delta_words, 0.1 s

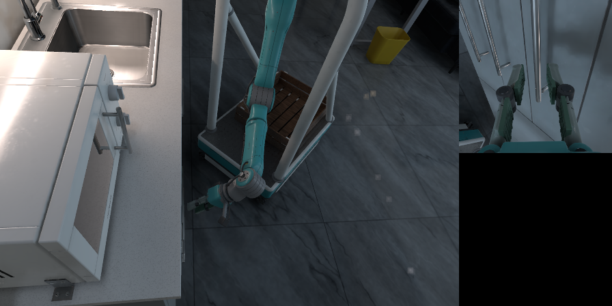R -15 930 441, -72 69 -7, -69 -73 -6, 28. Camera 1629, 9 80 59, 99 -11 0

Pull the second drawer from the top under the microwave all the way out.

R left 23 down 19 tipright 1
